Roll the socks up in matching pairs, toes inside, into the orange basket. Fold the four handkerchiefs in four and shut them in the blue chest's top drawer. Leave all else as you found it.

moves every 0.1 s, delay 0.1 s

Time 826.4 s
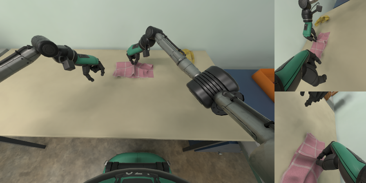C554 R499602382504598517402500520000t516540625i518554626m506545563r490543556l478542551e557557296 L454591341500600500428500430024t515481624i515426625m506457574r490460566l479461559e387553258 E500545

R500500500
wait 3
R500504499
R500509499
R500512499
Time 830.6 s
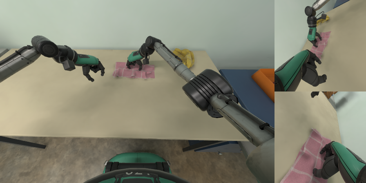C554 R499613381504599517402500520035t515512624i514582625m506543574r490540566l478539560e554559296 L454591341500600500428500430024t515481624i515426625m506457574r490460566l479461559e387553258 E500545

Rt501521496i502478496m500500497r500500497
Rt501511498i501488498m500500497r500500497l501500497
R502502499t500503500i500498500m500500497r500500497
R502502499t499498502i499503502m500500497r500500497l500500498
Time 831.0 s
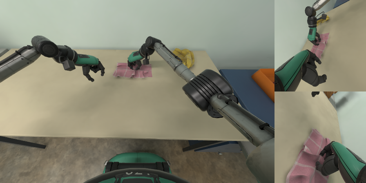C554 R499614381504599517402501520003t516534621i517560622m506543570r490540562l479539556e554560296 L454591341500600500428500430024t515481624i515426625m506457574r490460566l479461559e387553258 E500545

R502503500t499497502m500500497r500500497l500500498
Rm500500497r500501498l500501498
Rm500501499r499502500l500501499
Rt500497501i499503501m500500501r499501501l500500501
Rm500500503r500500502l500500502
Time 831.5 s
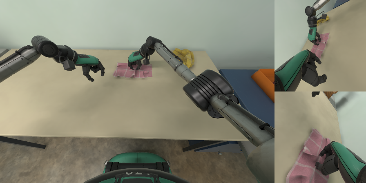C554 R500614381504599517402501520004t515533623i516561623m506544566r490541559l479540553e555560296 L454591341500600500428500430024t515481624i515426625m506457574r490460566l479461559e387553259 E500545

R502503500t500496501m500500503r500500503l500499502
Ri499504501m500500503l500499502
Rm500500503r500500502l501500502
Ri499503501r500500502l501500502
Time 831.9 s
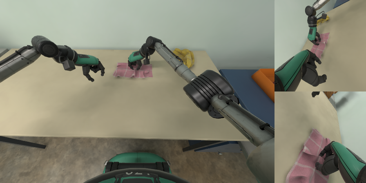C554 R500614381504599517402501520006t515531623i516562624m507544569r490541562l478539556e555560296 L454591341500600500428500430024t515481624i515426625m506457574r490460566l479461559e387553258 E500545

hold
Rm500500501
hold
Rr500499501
R501501500t500497501i499504501m500500501l500500501 L501502505499502500500
R501496500t500495501i499505501m500500502r500500501 L503504513499506501500
R501492501t501495501i500506501r500500501l500500502 L505506518498509502500
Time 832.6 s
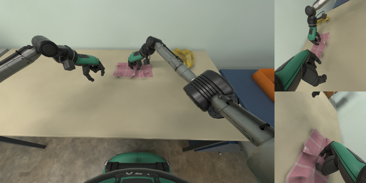C554 R500613381504599517402501520008t515530623i515563624m507543572r490540564l479539558e556560296 L454591342500600500428500431024t515481624i515426625m506457574r490460566l479461559e387553259 E500545

R500488501t500496501r500500501 L506506518498510502500
R500487500r500500501 L506506517499510502500
R500488499t500499500 L505506517499510502500
R500488500 L505506518499509502500
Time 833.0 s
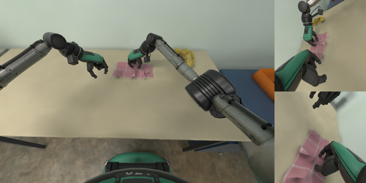C554 R500609381504599517402501520016t515525625i515569625m507543574r490540566l479539560e557560295 L457594349497600497419496442024t515481624i515426625m506457574r490460566l479461559e394557267 E500545

R500488500 L505505518499509502500
R505491497499500499500t500495500i499506500 L505506516500509502500
R513496492498500498500 L506506513502509503500
R519498489498500497500i500504500 L506505511504508503500
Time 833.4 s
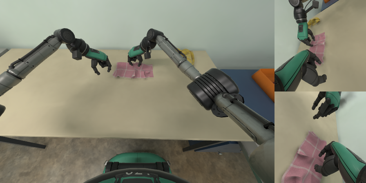C554 R500605381505599517402501520017t515525625i515569625m507543574r490540566l479539560e559559296 L458596356494600496412493452024t515481624i515426625m506457574r490460566l479461559e401558276 E500545

R521498488498500497500t500498500 L507505510504508503500
R521498487497500497500 L506506511503508502500
R521499488497499497500 L506506511503508502500
R520499488498499497500 L506506511504508503500
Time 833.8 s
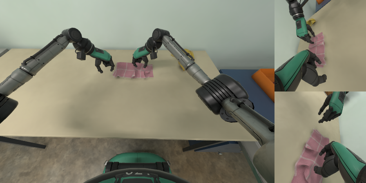C554 R510604376509599514402507520024t515520625i515574625m507543574r490540566l479539560e567563294 L461599362490599502407491464024t515481624i515426625m506457574r490460566l479461559e407559280 E500545

R520499488498500497500 L506506510504508503500
R521498488497500497500 L505506510504508502500
R521498488497500497500 L506506511504508502500
R521498488497500496500 L506506511504508503500
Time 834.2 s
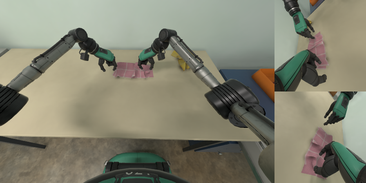C554 R519604371514598511402511519024t515520625i515574625m507543574r490540566l479539560e575565291 L463602366487599508404489475024t515481624i515426625m506457574r490460566l479461559e411559284 E500545

R521499489497499496500 L506505510503508503500
R515499492 L504503508502506502500
R507500496499500499500 L502502504
hold
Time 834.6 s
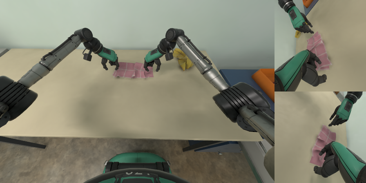C554 R526603367518598508403516518024t515520625i515574625m507543574r490540566l479539560e581566289 L465604370485598513402487485024t515481624i515426625m506457574r490460566l479461559e417558287 E500545

hold
hold
hold
R500503499 L500503499e498498499
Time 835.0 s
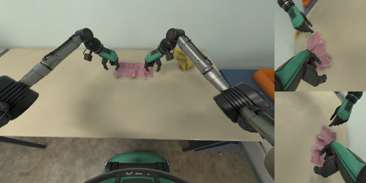C554 R527603366518598507403517518024t515520625i515574625m507543574r490540566l479539560e581566289 L466605371485598514402487485024t515481624i515426625m506457574r490460566l479461559e417558288 E500545

R499507498 L500507499
R498509498 L499509500501500499500
R498509499 L500509500
R499509499 L500509499
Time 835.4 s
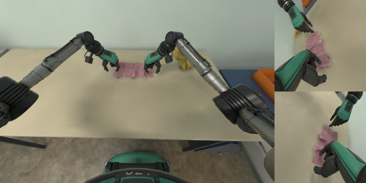C554 R527606366518598507403517518024t515520625i515574625m507543574r490540566l479539560e581568288 L465608371485598515402487485024t515481624i515426625m506457574r490460566l479461559e417559287 E500545

R499509498 L500508499
R499509498 L500508500
R498508498 L500508500
R499505499 L500506499500501500500
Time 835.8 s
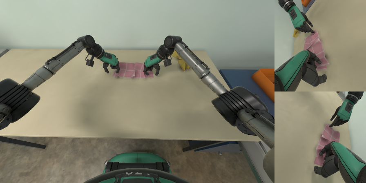C554 R526610365518598507403517518024t515520625i515574625m507543574r490540566l479539560e580569288 L465611371485598515402488485024t515481624i515426625m506457574r490460566l479461559e417560287 E500545

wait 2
R500500499 L500499500
hold
L500501500
L500502500
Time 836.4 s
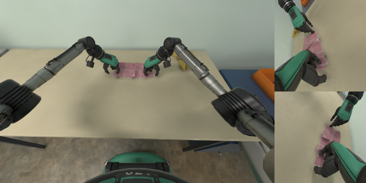C554 R526612365518598507403517518024t515520625i515574625m507543574r490540566l479539560e580570287 L465613371485598515402487486024t515481624i515426625m506457574r490460566l479461559e417561287 E500545

L499503500
L499504500
hold
hold
hold
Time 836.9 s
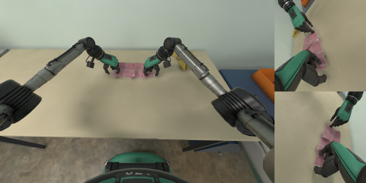C554 R526611365518598508403517518024t515520625i515574625m507543574r490540566l479539560e580570287 L465613371486598515402488486024t515481624i515426625m506457574r490460566l479461559e418561287 E500545

hold
R500501501 Li500499500
hold
R500501500 Li500498501
R500501500
R500502500
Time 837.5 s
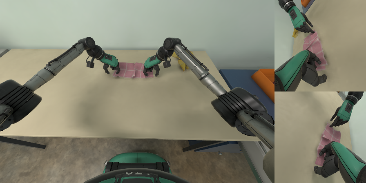C554 R526612365518598507403517518024t515520625i515574625m507543574r490540566l479539560e580570287 L465613371486598515402488486024t515481624i515426625m506457574r490460566l479461559e418561287 E500545

R500502501
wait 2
Li501498500
hold
R502501500
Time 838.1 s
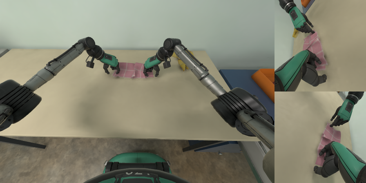C554 R526612365518598508403517518024t515520625i515574625m507543574r490540566l479539560e580570287 L465613371486598516402488486024t515481624i515426625m506457574r490460566l479461559e417561287 E500545

R504501499
R506501499 Li500498501
R507501499
R507501499
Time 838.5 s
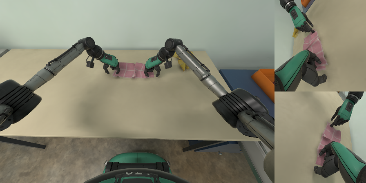C554 R527612365518598508403517518024t515520625i515575625m507543574r490540566l479539560e581570287 L465613371486598516402488486024t515481624i515426625m506457574r490460566l479461559e418561287 E500545

R506501499i499500501
R506501499 Li500497500
R507501499i500499500
R507501499
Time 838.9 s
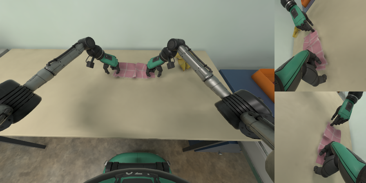C554 R530612364518598508403516518025t515519625i514576626m507543574r490540566l479539560e583571286 L465613371486598516402488486024t515481624i515426626m506457574r490460566l479461559e418561287 E500545

R507501498
R507501498i500498500
R506501499
R506501499
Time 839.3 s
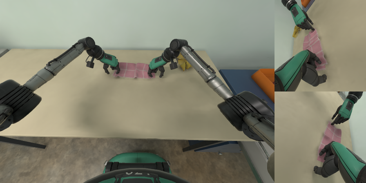C554 R533612363518598508403517518025t515519625i515575626m507543574r490540566l479539560e585571285 L465613371486598516402488486024t515481624i515426625m506457574r490460566l479461559e417561287 E500545

R507501499i501498500
R507501499
R506500499
R505501500
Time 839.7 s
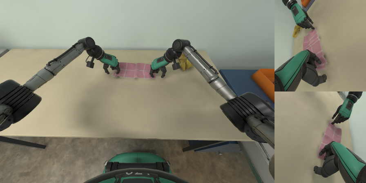C554 R535612363518598508403516518025t515519625i515575626m507543574r490540566l479539560e587571284 L465613371486598516402488486025t515481624i515425625m506457574r490460566l479461559e418561287 E500545

Ri500499499 Li500498501
R501500500
R500500500
Ri500501500
hold
